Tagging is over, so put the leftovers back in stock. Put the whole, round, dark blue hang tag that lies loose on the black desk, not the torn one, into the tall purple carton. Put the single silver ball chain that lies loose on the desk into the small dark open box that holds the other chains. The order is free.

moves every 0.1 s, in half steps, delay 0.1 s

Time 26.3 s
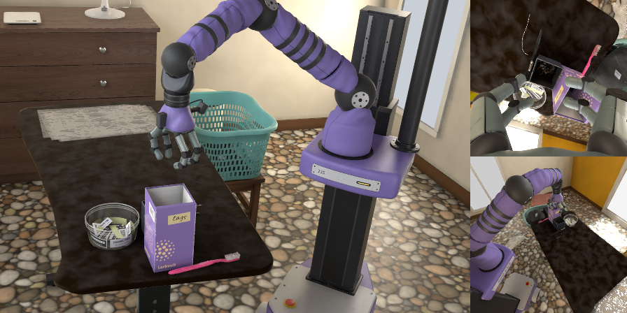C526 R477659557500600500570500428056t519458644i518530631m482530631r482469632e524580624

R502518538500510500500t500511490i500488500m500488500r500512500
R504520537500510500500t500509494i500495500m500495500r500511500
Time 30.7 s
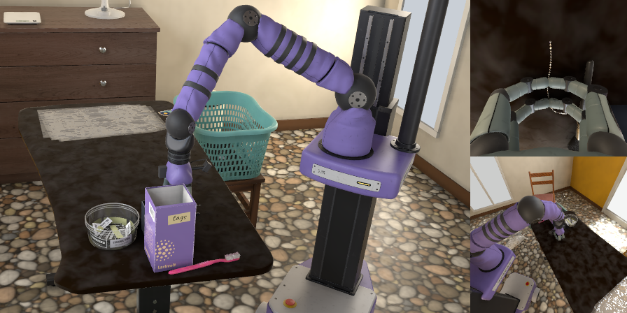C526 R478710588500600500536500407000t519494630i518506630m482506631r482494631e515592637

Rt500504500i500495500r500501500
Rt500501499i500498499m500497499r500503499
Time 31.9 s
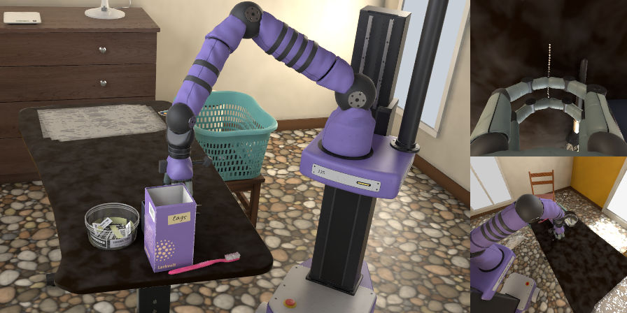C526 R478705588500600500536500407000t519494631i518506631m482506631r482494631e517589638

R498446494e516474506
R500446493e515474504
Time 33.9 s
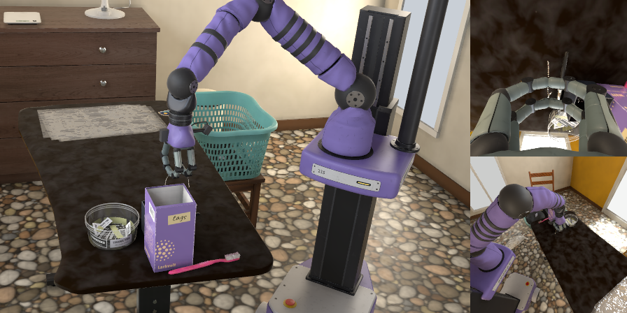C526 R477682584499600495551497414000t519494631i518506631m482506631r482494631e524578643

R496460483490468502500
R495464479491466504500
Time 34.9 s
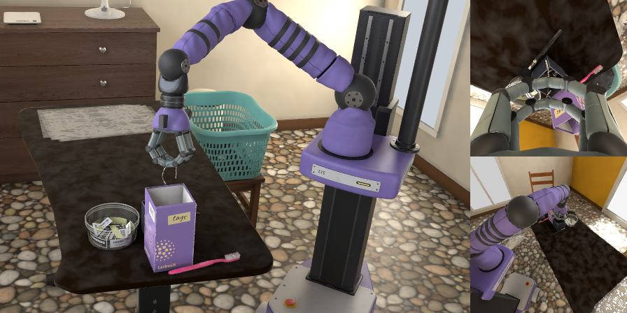C526 R473668568502597476592489463000t519494631i518506631m482506631r482494631e520585648

R490502461491474504500
R493502466492478503500
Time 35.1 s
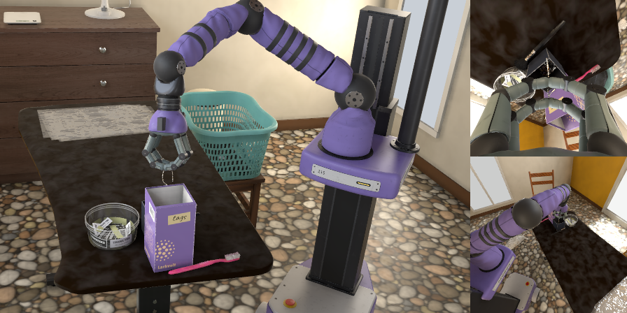C526 R472668563503596473596489474000t519494631i518506631m482506631r482494631e518589646

R493502473494482502500
R495502479496486501500
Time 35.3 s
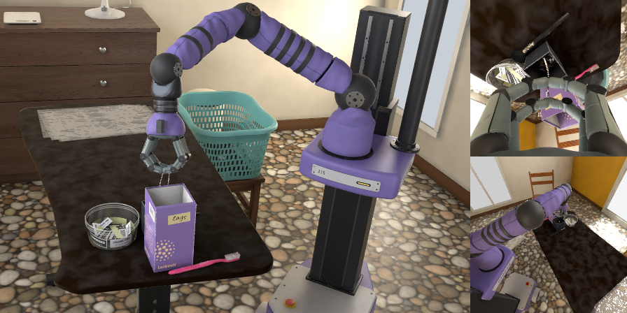C526 R471669559505596471598489482000t519494631i518506631m482506631r482494631e516592644

R498502487498492501500
R498500494498496501500
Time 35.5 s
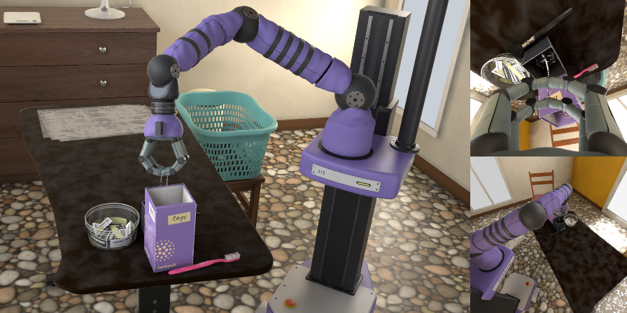C526 R471669557506595470599489487000t519494631i518506631m482506631r482494631e515594643

hold
hold
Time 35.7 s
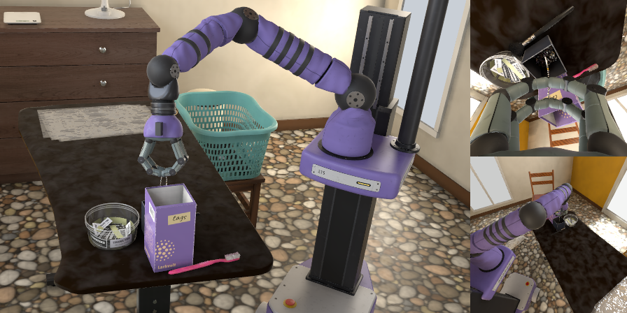C526 R471669557506595469599490488000t519494631i518506631m482506631r482494631e514594642

hold
hold
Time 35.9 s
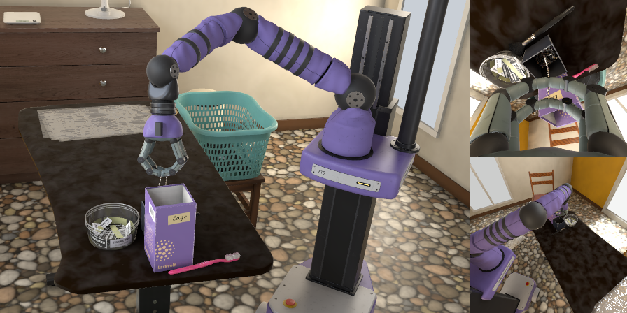C526 R471669557506595469599490488000t519494631i518506631m482506631r482494631e514594642

hold
hold
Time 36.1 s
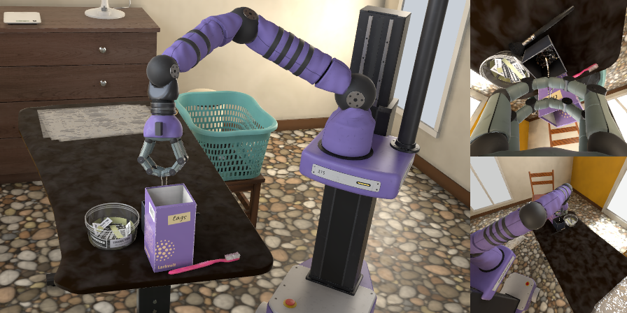C526 R471669557506595469599490488000t519494631i518506631m482506631r482494631e514594642

hold
hold
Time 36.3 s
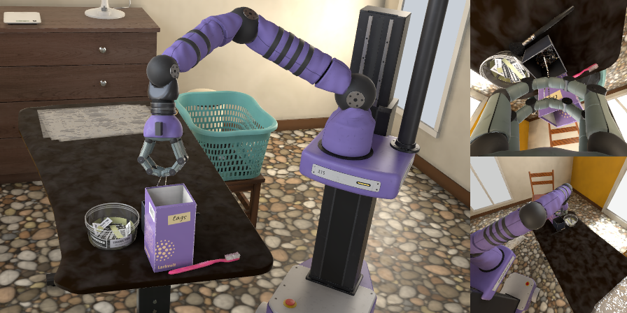C526 R471669557506595469599490488000t519494631i518506631m482506631r482494631e514594642

R498510494502500499500
R496524488502500496500
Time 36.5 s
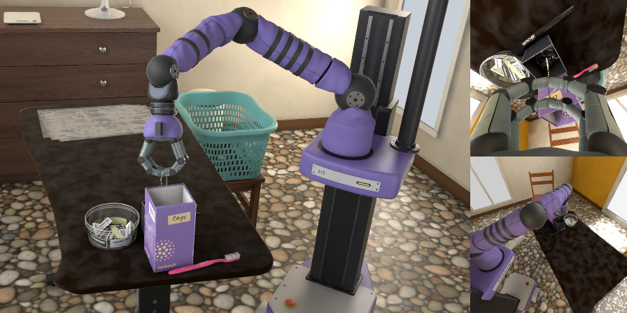C526 R471669556506595469599490488000t519494631i518506631m482506631r482494631e514594642

R496540488
R497550495
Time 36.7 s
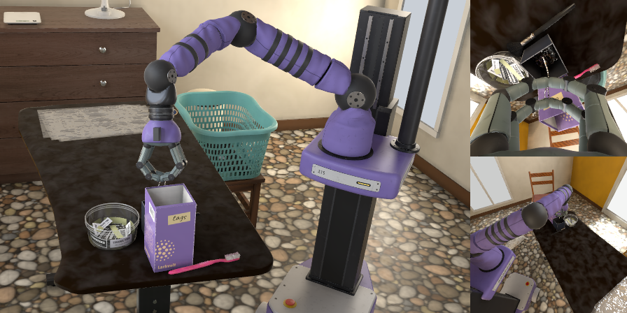C526 R470673555508595470598488488000t519494631i518506631m482506631r482494631e513596640

R499554498e486534500
R499552498e487532502
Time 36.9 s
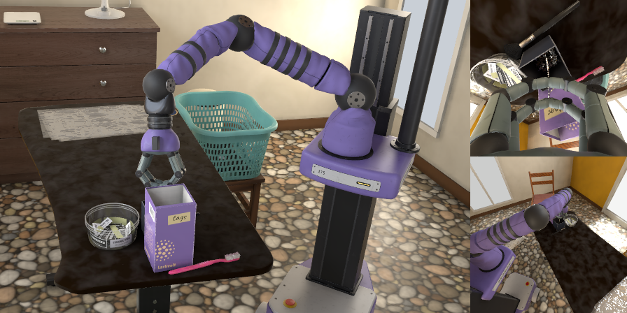C526 R470679555508595470598488488000t519494631i518506631m482506631r482494631e512599639

R500542500
R503530500
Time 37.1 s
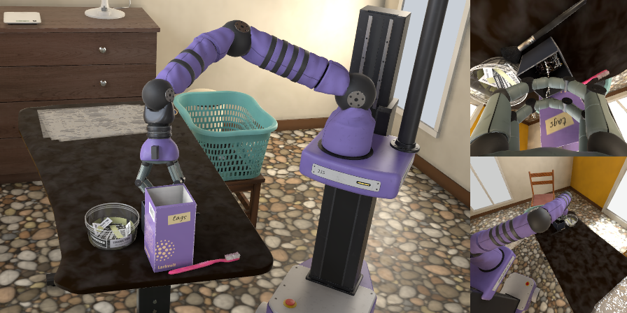C526 R470684555508595470598488488000t519494631i518506631m482506631r482494631e510603640

R503516500
R500504500
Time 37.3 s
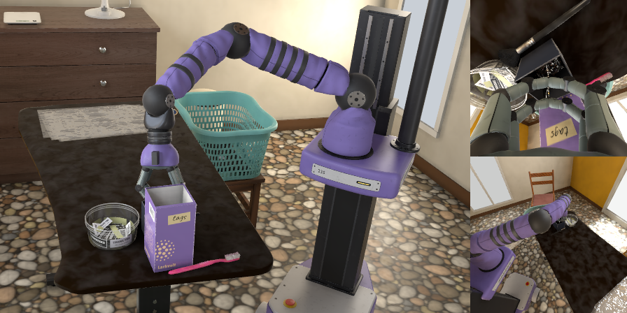C526 R470687554508595470598488488000t519494631i518506631m482506631r482494631e510604639

hold
hold
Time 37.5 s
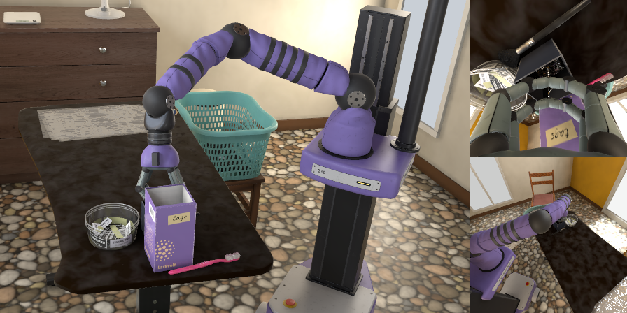C526 R470687554508595470598488488000t519494631i518506631m482506631r482494631e510605639

hold
hold
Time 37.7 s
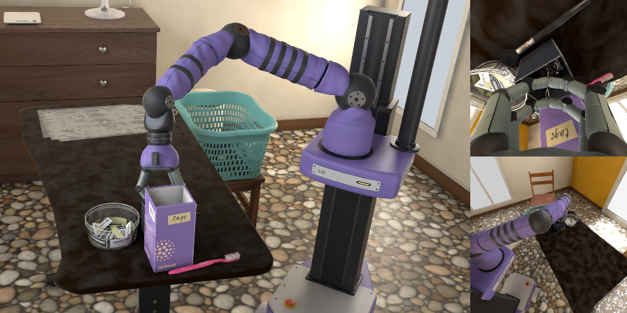C526 R470687554508595470598488488000t519494631i518506631m482506631r482494631e510605639

Rt500504497i500492495m500491495r500508495
Rt500499498i500499497m500498497r500501497
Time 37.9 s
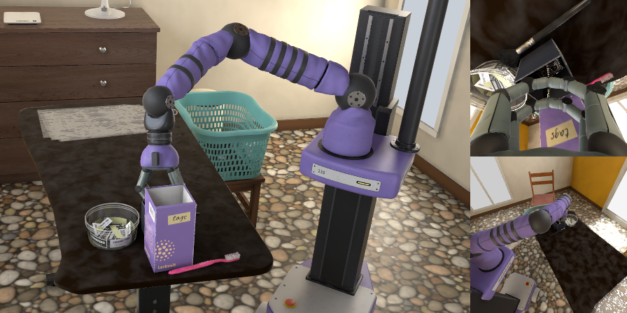C526 R470687554508595470598488488000t519494631i518506631m482506631r482494631e510605639

R500498500t500493499i500507499m500506499r500493499
Rt500490500i500510500m500510500r500490500
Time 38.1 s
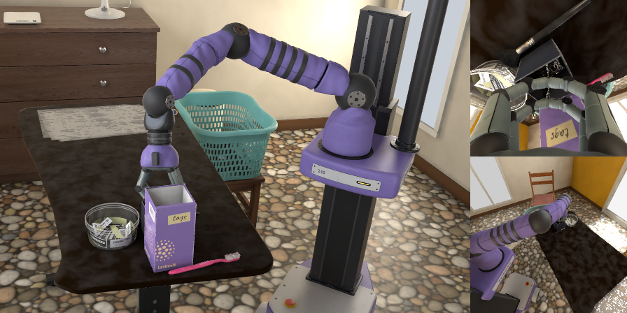C526 R470687554508595470598488488000t519493630i518506630m482506631r482494630e510605639

Ri500510501m500510501r500490501
Rr500494501
